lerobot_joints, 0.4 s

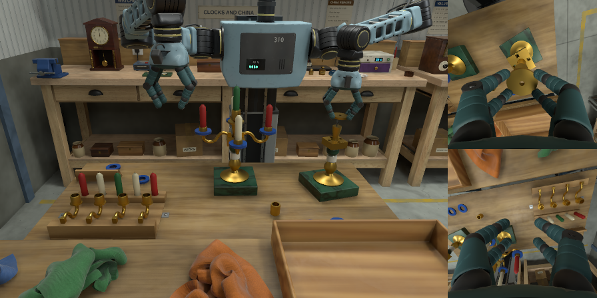R joints 105 49 -87 77 -83 106 -49, 534 -310 367, 0 0 -100, -21 -98 0, 38, tips 18 -27 131, 19 27 131, -19 27 131, -19 -26 131. L joints 128 55 -121 128 -73 79 137, 371 186 274, 0 0 -100, 31 95 0, 35, tips 19 25 131, 19 -27 131, -19 -25 131, -19 24 131. Torso joints 719. Base. Camera 1268 -244 574, -91 7 -42, 8 100 1
{"right_j1.pos": 105.3, "right_j2.pos": 49.4, "right_j3.pos": -87.3, "right_j4.pos": 77.1, "right_j5.pos": -83.3, "right_j6.pos": 106.1, "right_j7.pos": -48.8, "right_grip.pos": 34, "right_thumb_x.pos": 18.2, "right_thumb_y.pos": -27.3, "right_thumb_z.pos": 131.3, "right_index_x.pos": 18.6, "right_index_y.pos": 26.9, "right_index_z.pos": 130.9, "right_middle_x.pos": -18.6, "right_middle_y.pos": 26.6, "right_middle_z.pos": 130.9, "right_ring_x.pos": -18.6, "right_ring_y.pos": -26.5, "right_ring_z.pos": 130.8, "left_j1.pos": 128.0, "left_j2.pos": 55.3, "left_j3.pos": -120.7, "left_j4.pos": 128.2, "left_j5.pos": -72.7, "left_j6.pos": 78.9, "left_j7.pos": 137.5, "left_grip.pos": 32, "left_thumb_x.pos": 18.9, "left_thumb_y.pos": 24.7, "left_thumb_z.pos": 130.7, "left_index_x.pos": 18.6, "left_index_y.pos": -26.9, "left_index_z.pos": 130.8, "left_middle_x.pos": -18.6, "left_middle_y.pos": -24.5, "left_middle_z.pos": 130.6, "left_ring_x.pos": -18.6, "left_ring_y.pos": 24.1, "left_ring_z.pos": 130.6, "t1.pos": 719.4, "forward.pos": 0.0, "left.pos": 0.0, "turn_left.pos": 0.0}

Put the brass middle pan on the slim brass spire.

{"right_j1.pos": 105.3, "right_j2.pos": 49.4, "right_j3.pos": -87.3, "right_j4.pos": 77.1, "right_j5.pos": -83.3, "right_j6.pos": 106.0, "right_j7.pos": -48.9, "right_grip.pos": 34, "right_thumb_x.pos": 18.2, "right_thumb_y.pos": -27.2, "right_thumb_z.pos": 131.4, "right_index_x.pos": 18.6, "right_index_y.pos": 27.6, "right_index_z.pos": 130.9, "right_middle_x.pos": -18.6, "right_middle_y.pos": 26.4, "right_middle_z.pos": 130.5, "right_ring_x.pos": -18.6, "right_ring_y.pos": -26.6, "right_ring_z.pos": 130.6, "left_j1.pos": 127.3, "left_j2.pos": 56.0, "left_j3.pos": -121.4, "left_j4.pos": 130.2, "left_j5.pos": -73.8, "left_j6.pos": 78.5, "left_j7.pos": 138.8, "left_grip.pos": 18, "left_thumb_x.pos": 18.7, "left_thumb_y.pos": 18.1, "left_thumb_z.pos": 129.3, "left_index_x.pos": 18.6, "left_index_y.pos": -15.2, "left_index_z.pos": 128.3, "left_middle_x.pos": -18.6, "left_middle_y.pos": -14.2, "left_middle_z.pos": 128.1, "left_ring_x.pos": -18.6, "left_ring_y.pos": 13.2, "left_ring_z.pos": 127.9, "t1.pos": 719.4, "forward.pos": 0.0, "left.pos": 0.0, "turn_left.pos": 0.0}
